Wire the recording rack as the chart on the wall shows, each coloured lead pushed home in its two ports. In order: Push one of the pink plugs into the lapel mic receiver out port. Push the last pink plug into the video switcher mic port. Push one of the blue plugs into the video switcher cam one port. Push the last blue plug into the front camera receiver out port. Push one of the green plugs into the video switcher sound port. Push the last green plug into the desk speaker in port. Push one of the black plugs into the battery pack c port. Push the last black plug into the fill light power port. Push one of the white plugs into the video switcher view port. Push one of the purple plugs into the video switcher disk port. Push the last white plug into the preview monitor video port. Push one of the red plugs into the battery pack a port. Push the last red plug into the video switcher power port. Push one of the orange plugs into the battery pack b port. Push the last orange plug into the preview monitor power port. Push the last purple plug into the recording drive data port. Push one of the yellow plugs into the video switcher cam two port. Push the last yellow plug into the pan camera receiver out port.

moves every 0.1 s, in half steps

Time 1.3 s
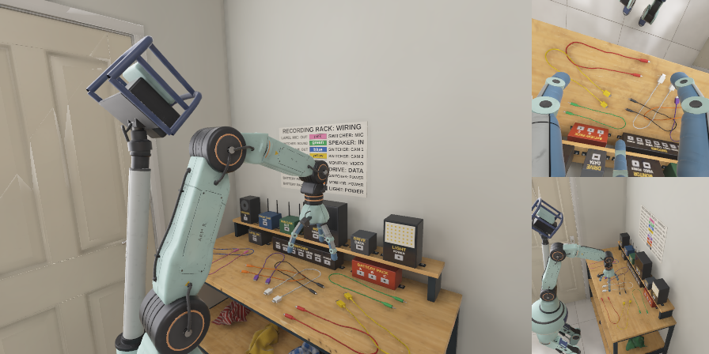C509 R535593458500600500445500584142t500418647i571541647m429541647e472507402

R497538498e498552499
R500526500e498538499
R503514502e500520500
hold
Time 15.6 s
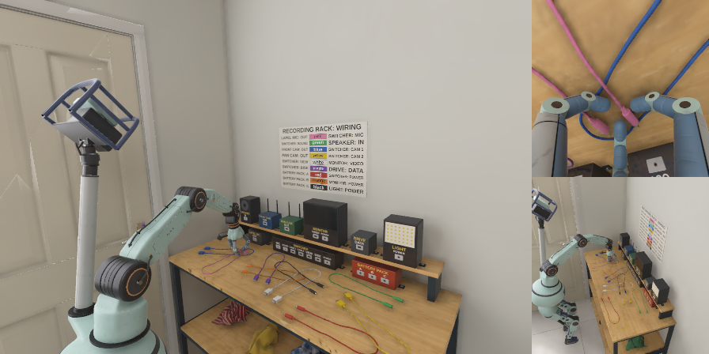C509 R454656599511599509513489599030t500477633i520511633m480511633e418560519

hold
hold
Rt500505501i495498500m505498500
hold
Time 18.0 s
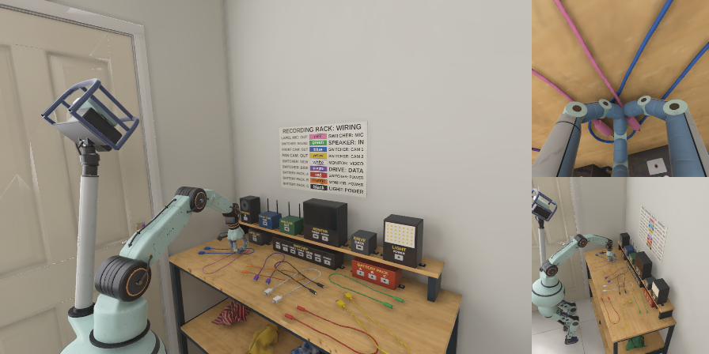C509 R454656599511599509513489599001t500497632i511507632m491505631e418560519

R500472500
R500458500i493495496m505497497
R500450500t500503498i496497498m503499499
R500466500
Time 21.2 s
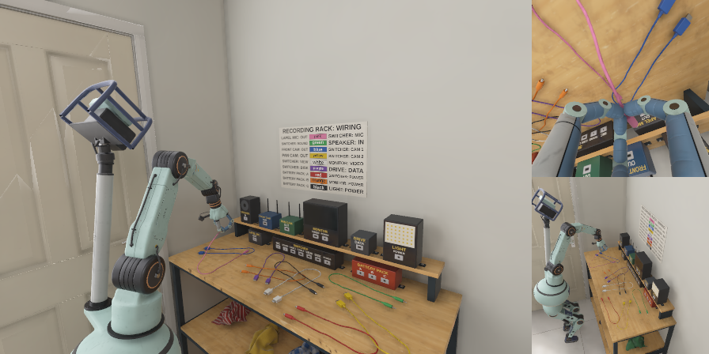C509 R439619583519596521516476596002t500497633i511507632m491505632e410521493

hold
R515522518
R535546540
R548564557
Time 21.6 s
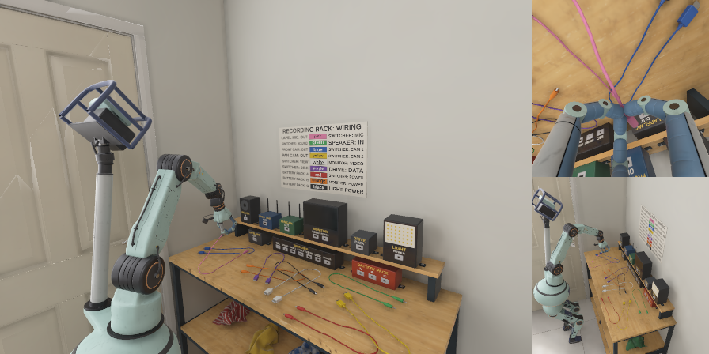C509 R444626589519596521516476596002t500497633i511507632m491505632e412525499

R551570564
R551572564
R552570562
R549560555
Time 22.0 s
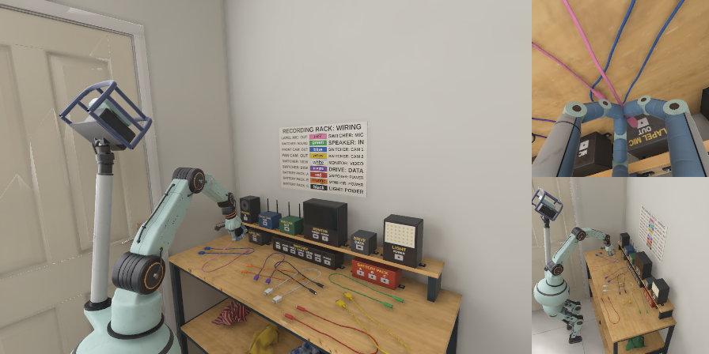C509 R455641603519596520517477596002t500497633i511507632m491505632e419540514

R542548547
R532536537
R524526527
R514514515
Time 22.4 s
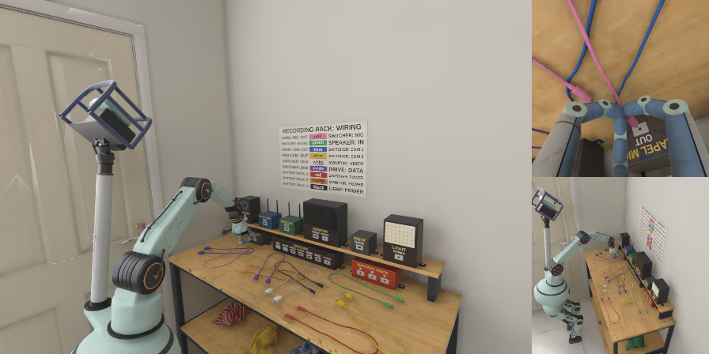C509 R462648610519596521516476596002t500497633i511507632m491505632e423551522

hold
hold
hold
R507504508501500498500
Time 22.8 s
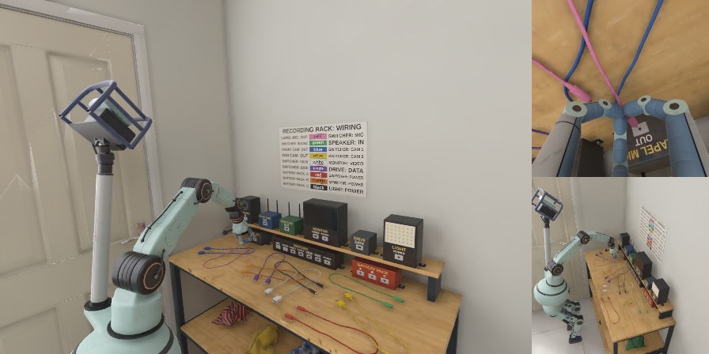C509 R462648610519596521516476596002t500497633i511507632m491505632e424552523

R514506515
R516506516
R515506513500498500500
hold
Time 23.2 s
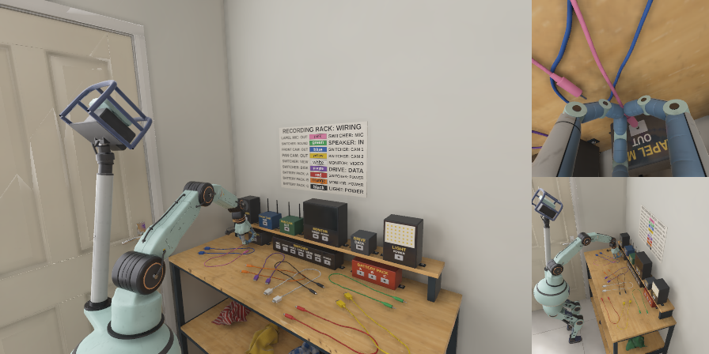C509 R465650613519596521515476596002t500497633i511507632m491505632e425556525

hold
hold
R502502504501500498500
R506504506
R507504504
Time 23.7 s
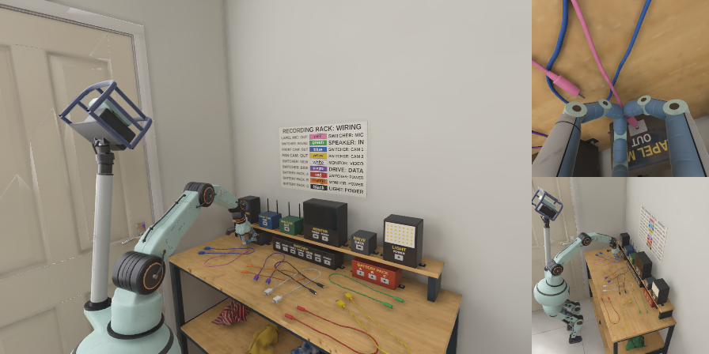C509 R466650614520596522515475596002t500497633i511507632m491505632e425557525

R507502504
R505502503
R504502505
R504500505
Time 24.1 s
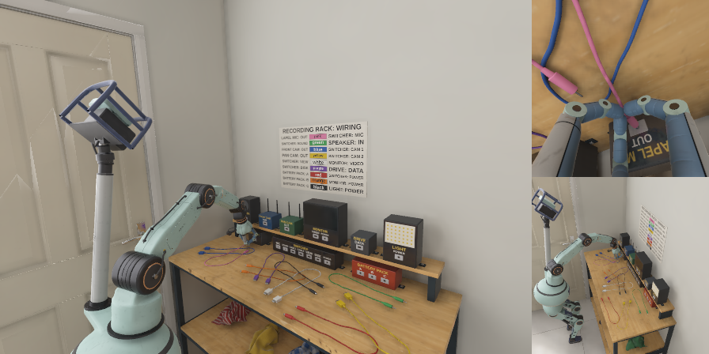C509 R467651615520596522515475596002t500497633i511507632m491505631e426559526

R502498504501498498500i495497497
R503498502507498492500
R502498501513500489500
R501498503515502486500
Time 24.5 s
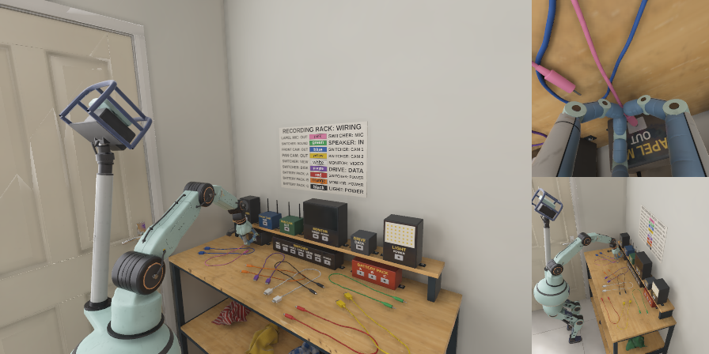C509 R468650615524593527513470594002t500496633i511506632m491505631e425556525

R502500504515500486500
R504500505514500487500
R503498506513500489500
R501498505508500493500
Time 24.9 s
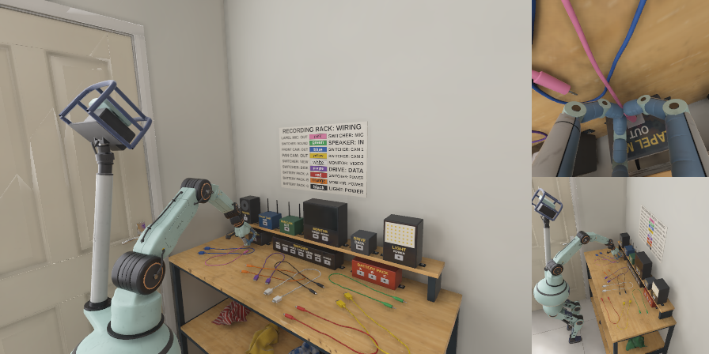C509 R468650616533587536510459591002t500496633i512506632m491505631e423552523

R501500503504500498500
hold
hold
R504498505
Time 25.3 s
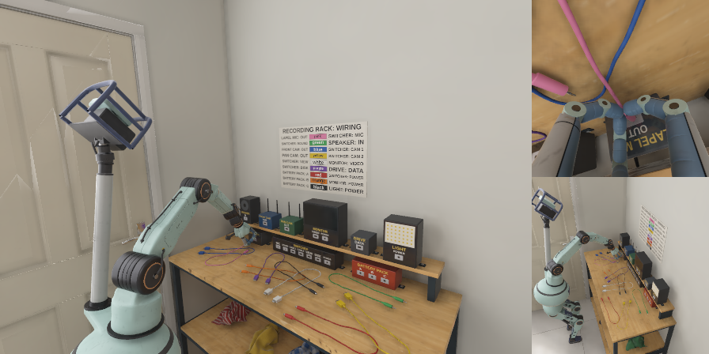C509 R468650616534586537510457590002t500496633i512506632m491504631e423551522

R506498506
R508500507
R508500509t500505497m504498498
R509500512t500506496i493497496m505498497
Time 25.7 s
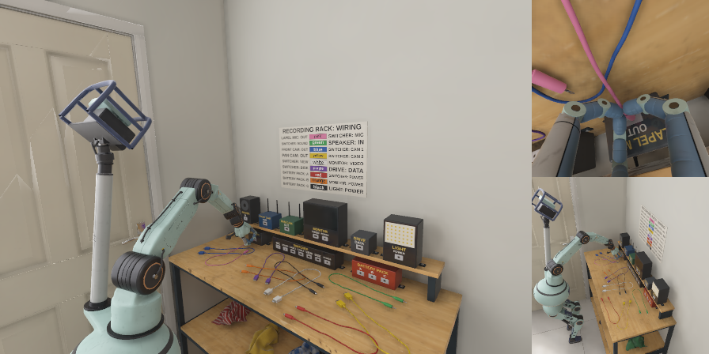C509 R469650617534586537509458590002t500496633i512505632m491504631e423552523

R511500513
Rt500507495i491497495m506498496
hold
Rt500508495i488498494m507498495
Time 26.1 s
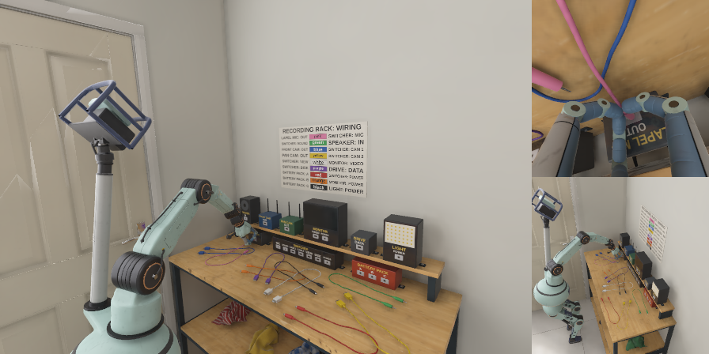C509 R469650618534586537510458590003t500495633i514503632m491503631e423553523

R508502507
Rt500509494i487497493m509497494
R508498509
Rt500510493i486497491m510496493
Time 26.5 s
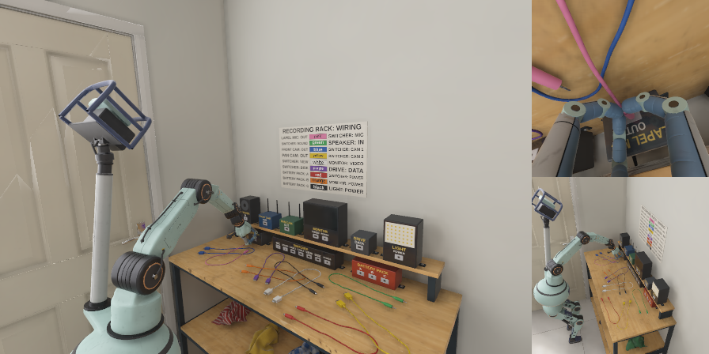C509 R470649618534586537509457590003t500496633i514503632m491503631e424553523

R508500509
R507498508t500511492i484496490m511495492
R508498509
Rt500512491i483495489m512495490
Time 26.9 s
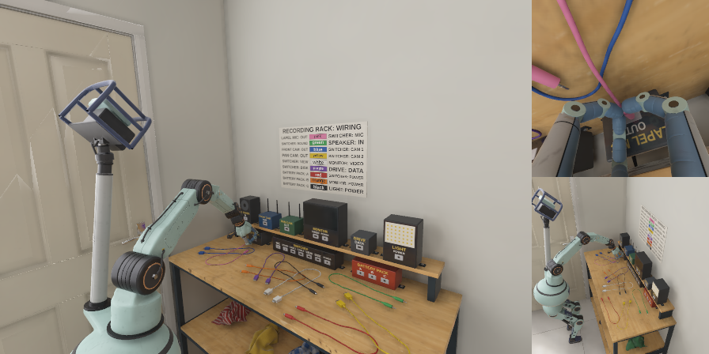C509 R470650618534586537509458590002t500496633i514503632m491503631e424553524

hold
R507498511t500513491i482495488m513494490
Rt500514490i481494487m514494489
Rm515493488
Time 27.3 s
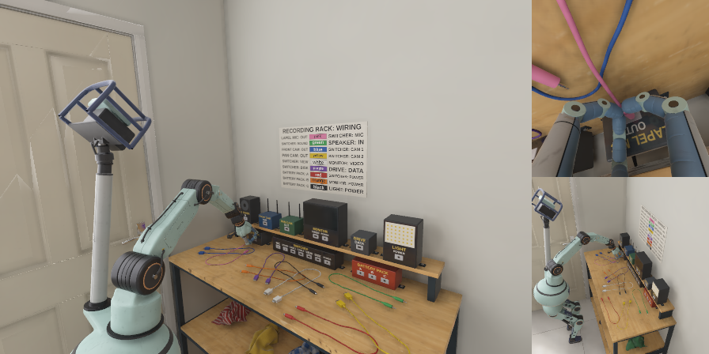C509 R470649618534586537509458590002t500496633i514503632m491503631e424554524

R507500508i481493486
R502500504t500506494i487496491m509497493
R498500499t500491498i499503497m497504498
R497500498t500482501i508508500m488509501
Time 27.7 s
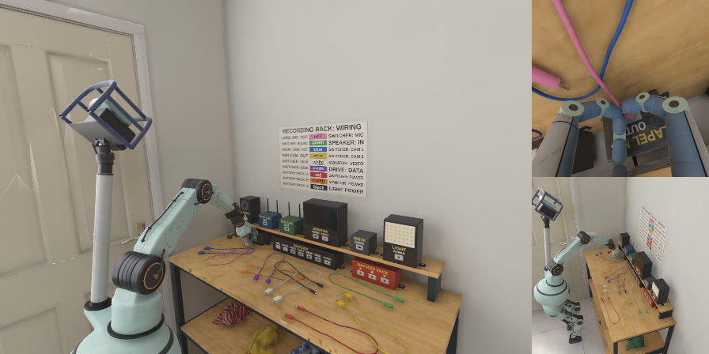C509 R470650618534586537509457590005t500492631i514504631m491504629e424553523

R497498498t500482501i510509501m487509503
R496498495t500485501i508508502
R496498495t500494500i503504501
R496492495
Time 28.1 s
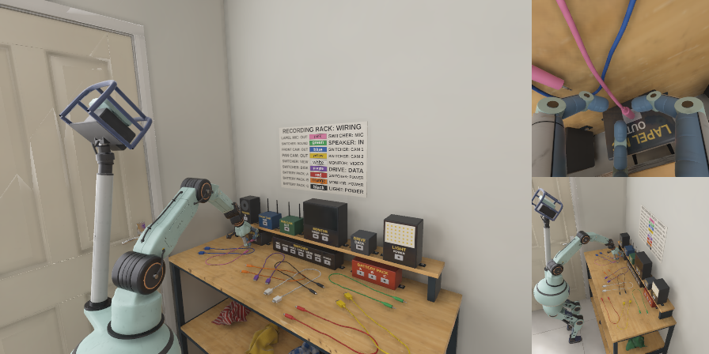C509 R469649617534586537509457590034t500474632i522512632m479512633e423552523

R492484493
R486470488
R479456484
R470436480
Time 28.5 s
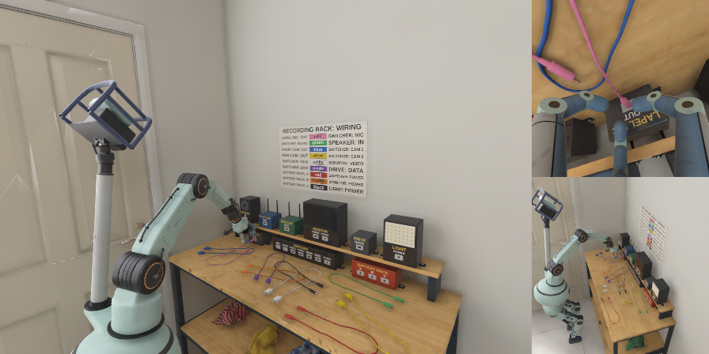C509 R465641614534586537510457590034t500475633i522513632m479512633e421546519

R461422480
R460424482
R464438486
R479466493
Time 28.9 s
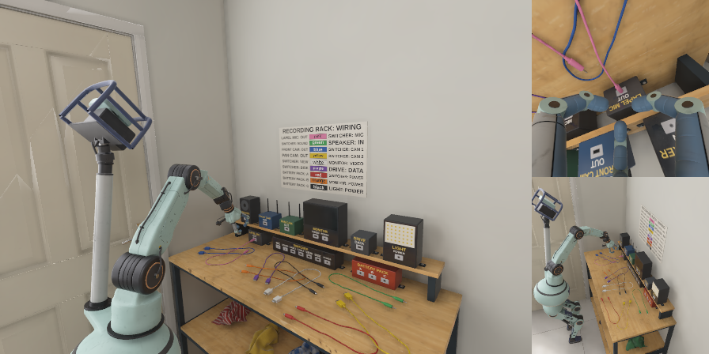C509 R457626611534586538509457590034t500475633i522513632m479512633e416536512

hold
hold
hold
R500500468495498504500
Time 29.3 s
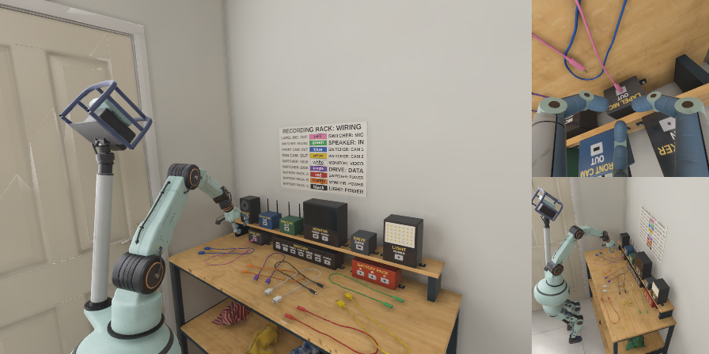C509 R457626610534587537510458590034t500475633i522513632m479512633e416535511

R503506437488496509500
R520528436470490520500
R536554449455484530500
R535566474461486528500
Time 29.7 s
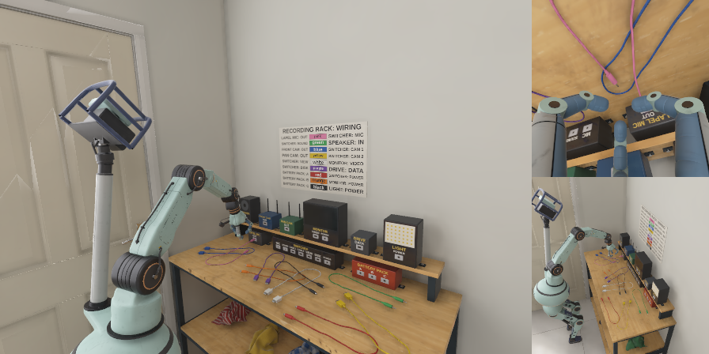C509 R462634597516597517507481598034t500475633i522513632m479512633e421537510

R527564490476490518500
R514554496489496507500
R506542497496500502500
R503522499
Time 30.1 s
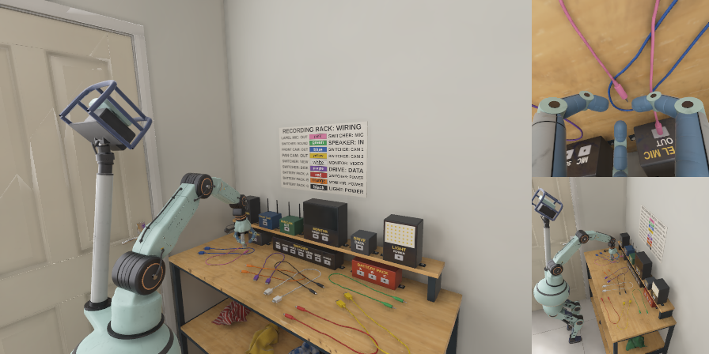C509 R464645596510599510505490599034t500475633i522513632m479512633e426546517

R500508500
hold
hold
R503516499489498512500t500496500i504502500m496502500
